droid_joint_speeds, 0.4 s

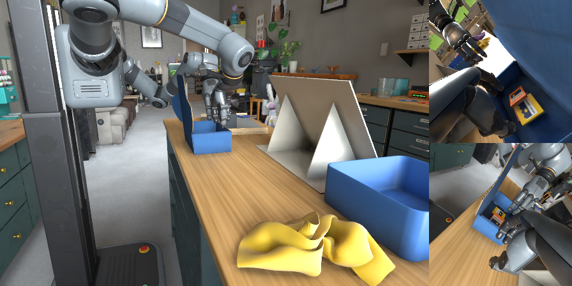R joints 49 105 -51 128 135 -57 -63, 421 -255 938, 1 1 -100, 4 100 1, 37, tips 16 20 124, 26 73 124, 6 73 124, -15 73 121. L joints 38 29 -36 122 69 -88 -23, 442 -37 919, 5 -1 -100, 10 100 0, 66, tips 17 -5 123, 27 -88 125, 6 -88 125, -13 -41 66. Torso joints 597. Base. Camera 194 -1040 1096, 25 93 -27, 97 -26 -1

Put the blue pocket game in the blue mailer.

[0.00, 0.00, 0.00, 0.00, 0.01, 0.00, -0.01, 0.61, 0.000, 0.000, 0.000, 0.000, 0.000, 0.000, 0.000, 0.000, 0.000, 0.000, 0.000, 0.000, -0.12, 0.24, 0.35, 0.05, -0.08, 0.01, 0.32, 0.32, 0.000, 0.000, 0.000, 0.000, 0.000, 0.000, 0.000, 0.000, 0.000, 0.000, 0.000, 0.000, 0.000, 0.000, 0.000, 0.000]
